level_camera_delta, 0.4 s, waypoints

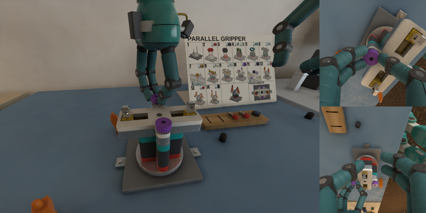R 209 27 183, -31 95 -5, 24 2 -97, 24, tips 0 -21 145, 12 20 147, -12 20 147. L -5 101 217, 1 100 1, 58 0 -82, 15, tips 0 16 145, 12 -15 146, -12 -16 146. Base. Head -9 30. Camera 250, 0 51 86, 100 0 0

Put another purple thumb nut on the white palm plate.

R500500500500500500501t500500500i500500500m500499500 L498499499500587501485t500476488i500519492m500521491 B500500500 E501500
